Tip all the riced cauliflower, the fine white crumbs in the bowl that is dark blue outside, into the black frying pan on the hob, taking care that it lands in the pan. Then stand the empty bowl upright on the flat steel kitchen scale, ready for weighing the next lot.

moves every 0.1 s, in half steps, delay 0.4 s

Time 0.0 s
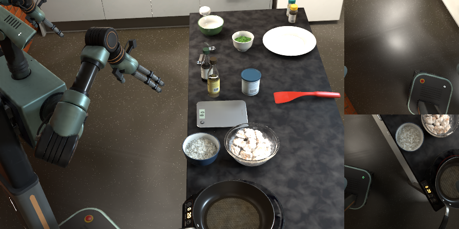C544 R452735521533591527585484450127t500425646i512574647m488574647e403718442 L343763660520591538580507440126t500575645i512426647m488426647e255706619

hold
R500496500 L500496500
R500486500e500488500 L500488500e500488500
R500474500e502476499 L498476501e499478503
R498464501e502466499 L497464499e499466503
R498456501e496456501 L499454498e500456494
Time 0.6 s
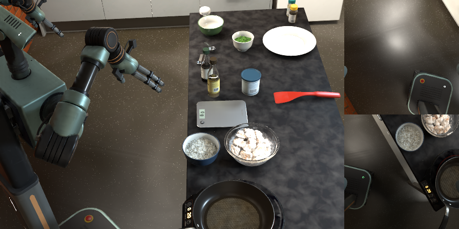C544 R452735521533591527585484450127t500425646i512574647m488574647e403718442 L343763660520591538580507440126t500575645i512426647m488426647e255706619

R497444499e487444504 L500444500e503446484
R499446498e489448506 L500448500e504448488
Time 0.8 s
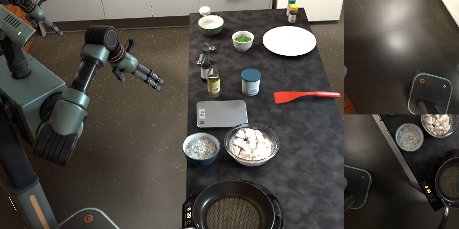C544 R452732521533590527585484450127t500425646i512574647m488574647e402715442 L343761660520591538580507440126t500575645i512426647m488426647e255703619

R498454501e496454501 L500454500e503454495
R500456500e500458500 L500456500e500458500
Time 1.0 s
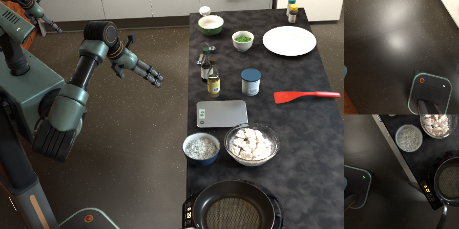C544 R452729521533590527585484450127t500425646i512574647m488574647e402714442 L343758660520591538580507440126t500575645i512426647m488426647e255701619

R500460500e504462499 L500460500e499462503
R500458500e502460499 L498458501e499460503
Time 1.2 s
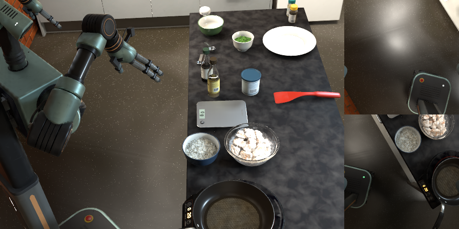C544 R452723521533590527585484450127t500425646i512574647m488574647e401708442 L343752660520590538580507440126t500575645i512426647m488426647e255696617

R498456501e500456500 L498456501e500458500
R498458501e502460499 L500458500e499460503
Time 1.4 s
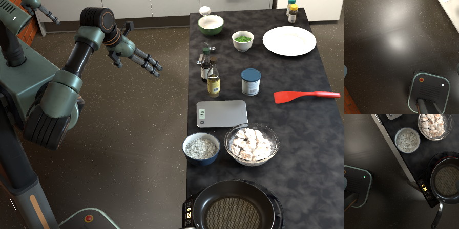C544 R452718521533590527585484450127t500425646i512574647m488574647e400702443 L343747660520590538580507440126t500575645i512426647m488426647e256690616

R498458501e502460499 L499458498e501458502
R500458500e502458499 L499458498e500458500
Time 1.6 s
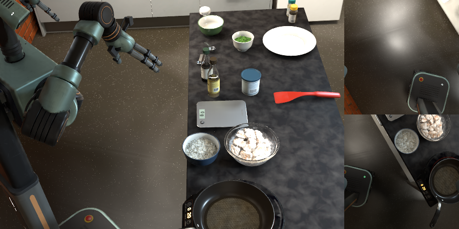C544 R452714521533591527585484450127t500425646i512574647m488574647e400698443 L343743660520591538580507440126t500575645i512426647m488426647e256686617

R500458500e502458499 L500456500e500458500
R499456498e500458500 L500454500e500456500
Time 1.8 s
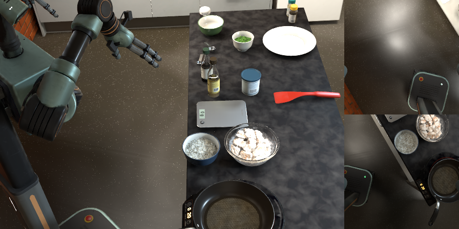C544 R452709521533591527585484450127t500425646i512574647m488574647e400694443 L343738660520591538580507440126t500575645i512426647m488426647e256682617

R497454499e500458500 L498456501e500456500
R498456501e500458500 L498458501e500458500
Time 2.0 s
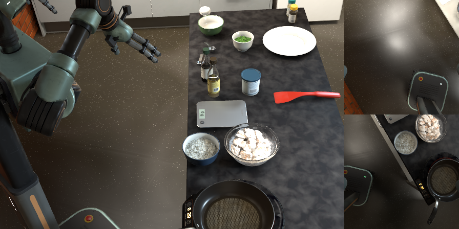C544 R452705521533590527585484450127t500425646i512574647m488574647e401689443 L343734660520591538580507440126t500575645i512426647m488426647e255677617

R500456500e500458500 L500458500e501458502
R500460500e506462498 L500460500e499460504
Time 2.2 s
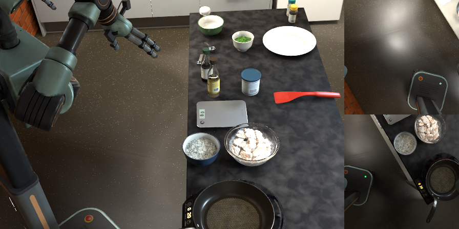C544 R452701521533591527585484450127t500425646i512574647m488574647e401685443 L343729660520590538580507440126t500575645i512426647m488426647e256673617

R500468500e515472493 L500468500e495468516
R498480501e515482493 L499480498e495480516
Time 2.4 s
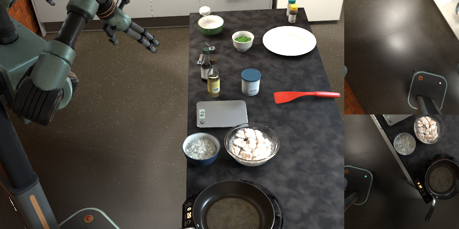C544 R452696521533591527585484450127t500425646i512574647m488574647e401681443 L343725660520591538580508440126t500575645i512426647m488426647e256668617

hold
L498498501
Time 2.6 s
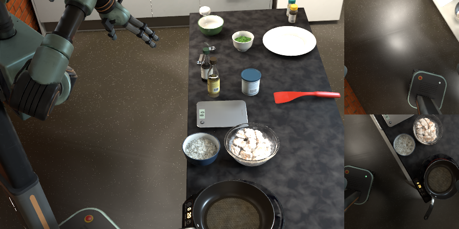C544 R452691521533590527585484450127t500425646i512574647m488574647e400676443 L343720660520591538580507440126t500575645i512426647m488426647e256664617

hold
hold
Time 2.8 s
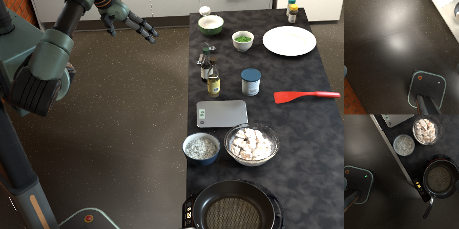C544 R452688521533590527585484450127t500425646i512574647m488574647e402673442 L343717660520591538580507440126t500575645i512426647m488426647e255660618

hold
hold
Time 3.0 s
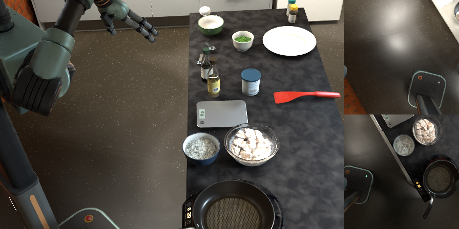C544 R452688521533591527585484450127t500425646i512574647m488574647e403672442 L343717660520591538580507440126t500575645i512426647m488426647e255659620

Rt500494497i500506497m500506497
Rt500485491i500516492m500516492
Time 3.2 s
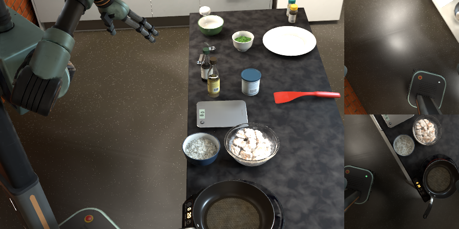C544 R452688521533591527585484450127t500425646i512574647m488574647e403672442 L343717660520591538580507440126t500575645i512426647m488426647e255660620

Rt500478484i500523486m500523486
Rt500479484i500522485m500522485
Rt500486488
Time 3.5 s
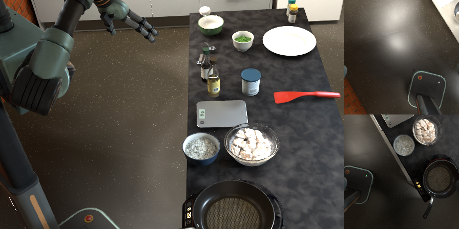C544 R452688521533591527585484450127t500425646i512574647m488574647e403672442 L343717660520591538580507440126t500575645i512426647m488426647e255659620

hold
Ri500503497m500503497
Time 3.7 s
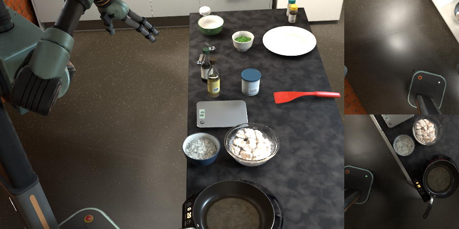C544 R452688521533591527585484450127t500415640i512584642m488584642e403672442 L343717660520591538580507440126t500575645i512426647m488426647e255659620

hold
hold
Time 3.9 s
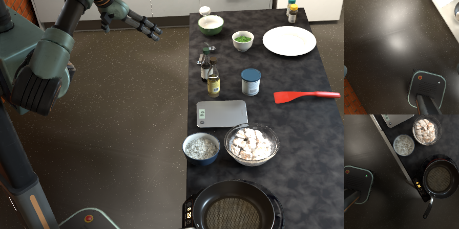C544 R452688521533591527585484450127t500404632i512595635m488595635e403672442 L343717660520591538580507440126t500575645i512426647m488426647e255659620

R503500501
R507502508502496499500
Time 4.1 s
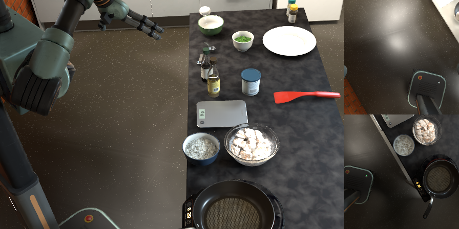C544 R452688521533591527585484450127t500398626i512601630m488601630e403672442 L343717660520591538580507440126t500575645i512426647m488426647e255659620

R515506518504494501500
R524510528504490501500
R532514538506488500500
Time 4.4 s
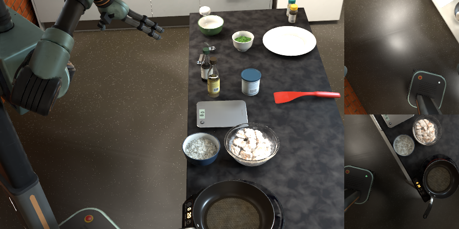C544 R452688521533591527585484450127t500398626i512601630m488601630e403672442 L343717660520591538580507440126t500575645i512426647m488426647e255659620

R537520549508486499500
R542526556513482500500
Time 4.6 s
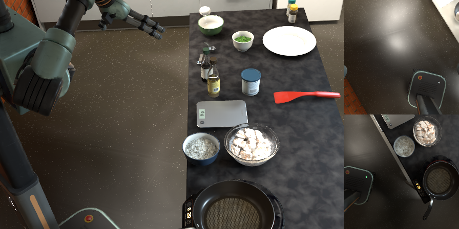C544 R453688522533590528586484452127t500398626i512601630m488601630e404672442 L343717660520591538580507440126t500575645i512426647m488426647e255659620

R545532561515480501500
R550538568517480501500
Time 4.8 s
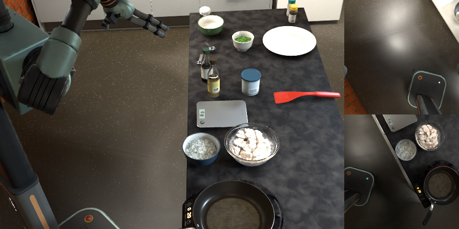C544 R455690526531590531588485455127t500398626i512601630m488601630e407672442 L343717660520590538580507440126t500575645i512426647m488426647e255659620

R552546573519480500500
R549554579522480501500
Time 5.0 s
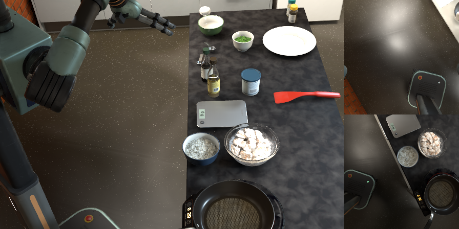C544 R459692531529589536590487459127t500398626i512601630m488601630e411671444 L343717660520591538580507440126t500575645i512426647m488426647e255659620

R547558579524482503500
R548566581527484504500
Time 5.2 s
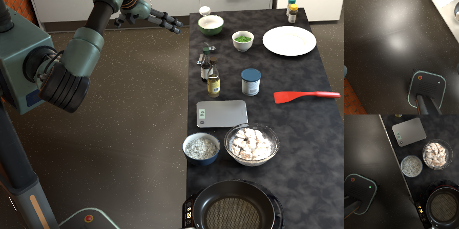C544 R464696538525587543593490465127t500398626i512601630m488601630e418674445 L343717660520591538580507440126t500575645i512426647m488426647e255659620

R545574580530484503500
R542580575530488503500
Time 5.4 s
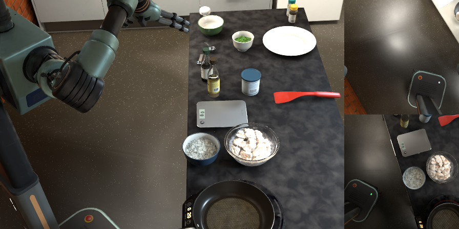C544 R470701547521584550596493472127t500398626i512601630m488601630e425676447 L343717660520591538580507440126t500575645i512426647m488426647e255659620

R540588569532492502500
R537594560532496502500
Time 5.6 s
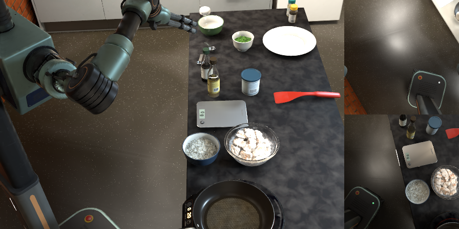C544 R476710558515578561598498479127t500398626i512601630m488601630e436682451 L344717660520591538580507440126t500575645i512426647m488426647e255659620

R532596551532500502500e532604508
R527598537532504502500e521600506 Le501498497
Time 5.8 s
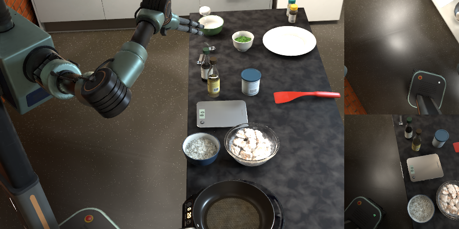C544 R479716564511573568599500483127t500398626i512601630m488601630e440686452 L343717660520591538580507440126t500575645i512426647m488426647e255659620

R522602529530508503500e504600501
R518604515528514501500e495596497 Le503498491
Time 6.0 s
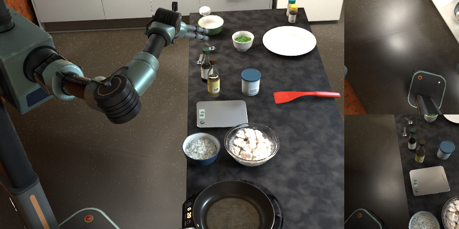C544 R484726571508565576599504486127t500398626i512601630m488601630e445693454 L344717660520591538580507440126t500575645i512426647m488426647e255659620

R513602502525518498500e483590493 Le501498502
R510600491522520497500
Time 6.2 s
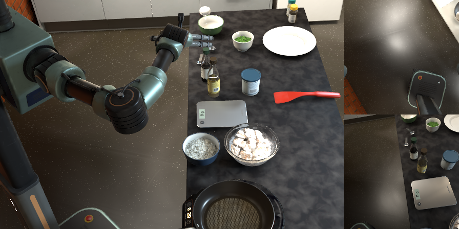C544 R487736576508556583599506486127t500398626i512601630m488601630e449703455 L344717660520591538580507440126t500575645i512426647m488426647e255659620

R504600480518522498500
R499596471516522499500
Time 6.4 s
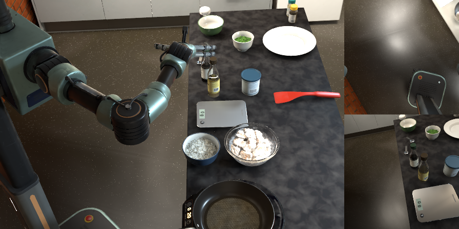C544 R490747579510547588598509484127t500398626i512601630m488601630e450714456 L344717660520591538580507440126t500575645i512426647m488426647e255660619

R496590463514522497500
R494584456509524497500
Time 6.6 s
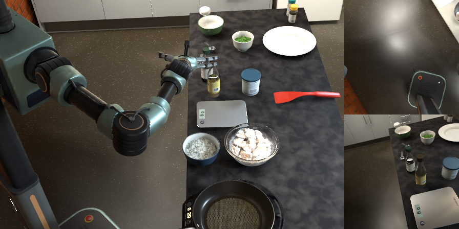C544 R492758579516538591597510479127t500398626i512601630m488601630e449724455 L344717660520591538580507440126t500575645i512426647m488426647e255660618

R489574453505522496500
R486568452503520497500
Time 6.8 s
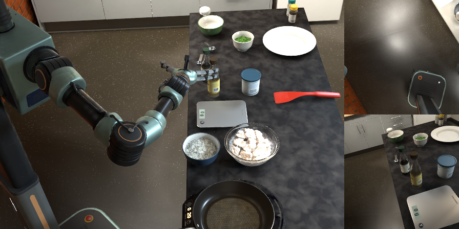C544 R492768577523532592595512472127t500398626i512601630m488601630e445733454 L344717660520591538580507440126t500575645i512426647m488426647e255660619

R487558456503520497500
R486550458503518497500
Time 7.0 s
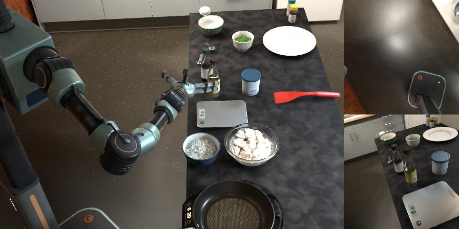C544 R492778573531527591593512465127t500398626i512601630m488601630e440740452 L344717660520591538580507440126t500575645i512426647m488426647e255659619

R486538465501514496500
R488530470499510498500
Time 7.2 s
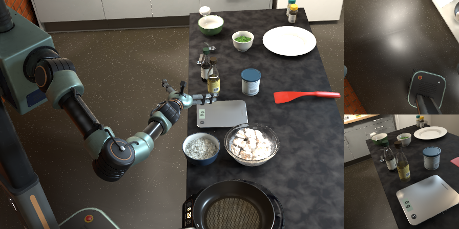C544 R491785568539525589590512458127t500398626i512601630m488601630e435745450 L344717660520591538580507440126t500575645i512426647m488426647e255659619

R491522478499508498500
R495512485
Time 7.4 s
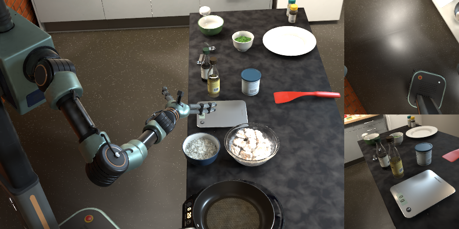C544 R490791564545524586587511451127t500398626i512601630m488601630e430748449 L344717660520591538580507440126t500575645i512426647m488426647e255659619

R498504494500502500500
hold
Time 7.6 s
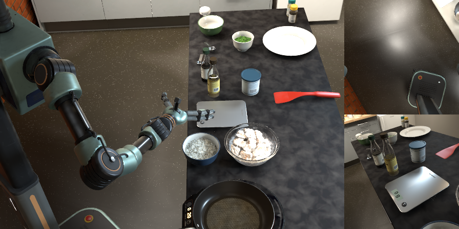C544 R489795560550523584584510447127t500398626i512601630m488601630e426750447 L343717660520591538580507440126t500575645i512426647m488426647e255659619

R498498501
hold
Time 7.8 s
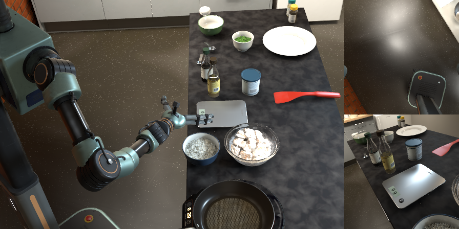C544 R488798558552523582583510445127t500398626i512601630m488601630e423751447 L343717660520591538580507440126t500575645i512426647m488426647e255659619

R497498499
R496510493500504500500
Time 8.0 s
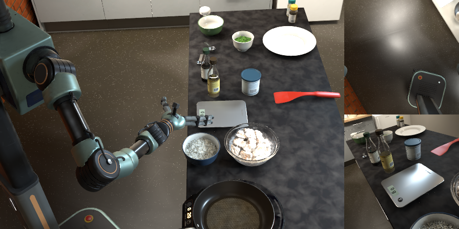C544 R488798557552523582583510445127t500398626i512601630m488601630e423751446 L343717660520591538580507440126t500575645i512426647m488426647e255659619

R492528484501510497500
R484554472501520497500
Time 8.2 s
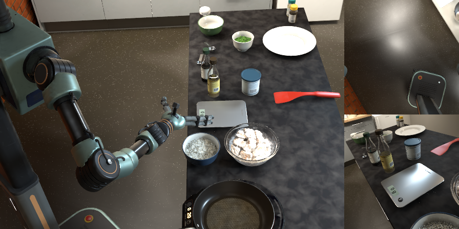C544 R488798557552523582583510445127t500398626i512601630m488601630e423751446 L344717660520591538580507440126t500575645i512426647m488426647e255659619

R477574461499526496500
R471584457494530496500
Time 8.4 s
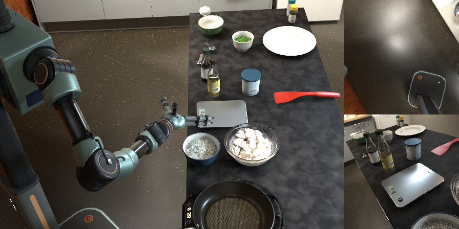C544 R488798557552523582583510445127t500398626i512601630m488601630e423751446 L343717660520591538580507440126t500575645i512426647m488426647e255659619

R470588455492530494500
R474570466492524496500
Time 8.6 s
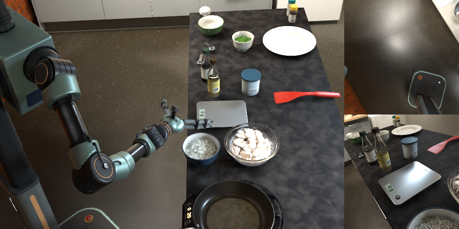C544 R488802555556522580580509441127t500398626i512601630m488601630e419754447 L344717660520591538580507440126t500575645i512426647m488426647e255659619

R482548478493516498500
R492526488496510499500
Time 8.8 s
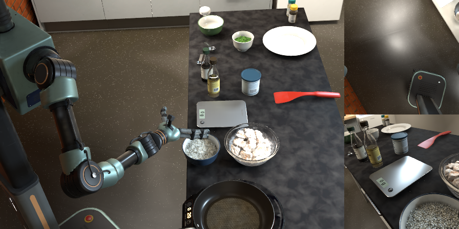C544 R486810551565522573574508433127t500398626i512601630m488601630e409762449 L344717660520591538580507440126t500575645i512426647m488426647e255659619

R498510494
R499502498500500500500
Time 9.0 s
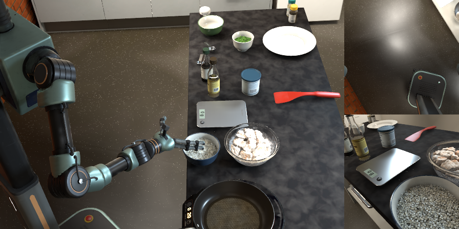C544 R483819546572522565566504425127t500398626i512601630m488601630e397769453 L343717660520591538580507440126t500575645i512426647m488426647e255659619

hold
hold
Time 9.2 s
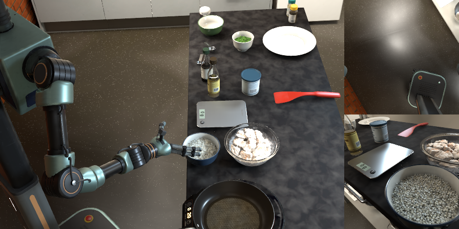C544 R481824544576523561562502422127t500398626i512601630m488601630e391773456 L343717660520591538580507440126t500575645i512426647m488426647e255659619

hold
hold
